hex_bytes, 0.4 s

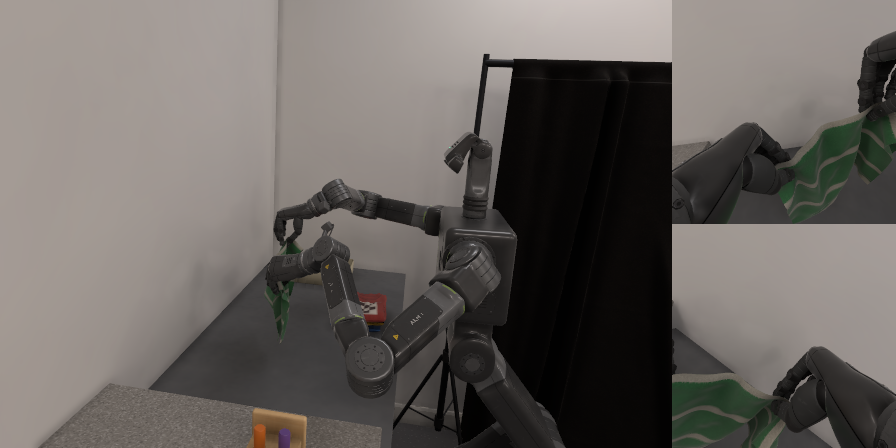R -143 421 1348, -31 95 2, -95 -31 7, 0, tips 15 27 123, 20 40 122, 6 41 122, -12 47 122, -28 49 110. L -125 488 1198, -17 81 56, 98 20 1, 0, tips 15 -38 125, 21 -51 126, 4 -50 125, -13 -47 121, -28 -49 110. Base. Camera 760, 1 26 97, 100 -6 0

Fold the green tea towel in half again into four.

8667C7848866828737FFF80080080080080080080080080080080080080080080074875A6DD77E60A9BCFFF800800800800800800800800800800800800800800800800800800
